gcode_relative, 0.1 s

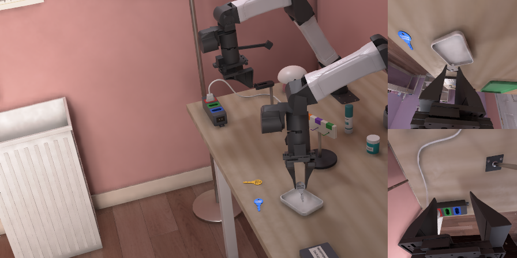R 399 -298 127, -4 -3 -100, -5 100 -3, 75. L 441 238 59, 17 45 -88, -94 34 -1, 24. Camera 909 1376 964, -15 -85 -50, -96 25 -13

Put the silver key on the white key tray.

T2 G91 G1 X0.8 Y0.0 Z-4.7 A0.2 B0.3 C0.3 S22.9
